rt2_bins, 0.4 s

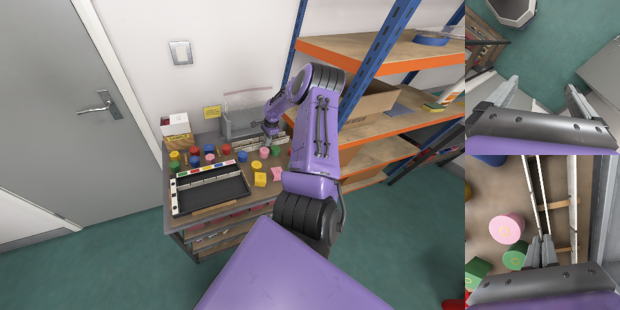R 359 -668 808, 0 0 -100, 84 -54 0, 8. L 429 402 1100, 0 0 -100, 0 100 0, 94. Base. Head -50 47. Camera 101 -62 1380, 44 -53 -73, -77 -64 0

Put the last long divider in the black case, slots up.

0 127 128 127 128 128 128 231 128 128 128 128 128 128 0 128 128 128 128 128
